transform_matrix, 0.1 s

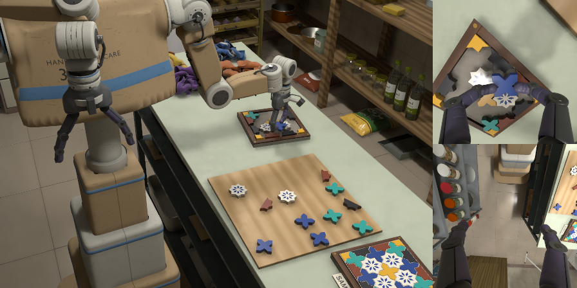R 401 -83 1239, 0 0 -100, 0 100 0, 126, tips 0 -74 146, 0 74 147. L -22 627 845, 1 0 -100, 56 -83 0, 26, tips 0 23 131, 0 -21 130. Base. Camera 1271 -207 1843, -74 34 -58, 41 91 0
right matrix: -1.000 0.000 -0.002 0.401 0.000 1.000 -0.002 -0.083 0.002 -0.002 -1.000 1.239; gripper: 0.126; thumb: 0.000 -0.074 0.146; index: 0.000 0.074 0.147
left matrix: 0.829 0.559 0.007 -0.022 0.559 -0.829 -0.001 0.627 0.005 0.005 -1.000 0.845; gripper: 0.026; thumb: 0.000 0.023 0.131; index: 0.000 -0.021 0.130
base: 0.000 0.000 0.000

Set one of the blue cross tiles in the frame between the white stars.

right matrix: -1.000 0.000 -0.002 0.401 0.000 1.000 -0.003 -0.083 0.002 -0.003 -1.000 1.239
left matrix: 0.831 0.557 0.002 -0.024 0.557 -0.831 0.002 0.627 0.002 -0.001 -1.000 0.839; gripper: 0.012; thumb: 0.000 0.016 0.128; index: 0.000 -0.012 0.126
